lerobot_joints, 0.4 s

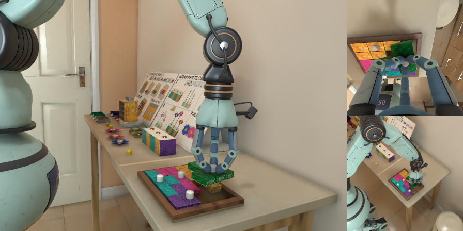R joints 23 28 116 6 29 94, 388 -178 80, 1 0 -100, -54 -84 0, 9, tips 0 -11 146, 11 6 146, -12 7 146. Torso joints 280. Base. Camera 82 -620 285, 41 89 -18, 91 -41 4
{"j1.pos": 23.5, "j2.pos": 27.5, "j3.pos": 115.8, "j4.pos": 5.9, "j5.pos": 29.5, "j6.pos": 94.3, "grip.pos": 7, "thumb_x.pos": 0.0, "thumb_y.pos": -11.5, "thumb_z.pos": 145.6, "index_x.pos": 11.0, "index_y.pos": 6.0, "index_z.pos": 145.9, "middle_x.pos": -12.3, "middle_y.pos": 6.6, "middle_z.pos": 145.9, "t1.pos": 280.4, "forward.pos": 0.0, "left.pos": 0.0, "turn_left.pos": 0.0}

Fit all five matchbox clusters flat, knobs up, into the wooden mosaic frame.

{"j1.pos": 25.3, "j2.pos": 28.7, "j3.pos": 115.8, "j4.pos": 6.8, "j5.pos": 28.6, "j6.pos": 102.9, "grip.pos": 0, "thumb_x.pos": 0.0, "thumb_y.pos": 5.5, "thumb_z.pos": 135.5, "index_x.pos": -12.0, "index_y.pos": -6.9, "index_z.pos": 129.9, "middle_x.pos": 10.5, "middle_y.pos": -5.5, "middle_z.pos": 130.0, "t1.pos": 280.4, "forward.pos": 0.0, "left.pos": 0.0, "turn_left.pos": 0.0}
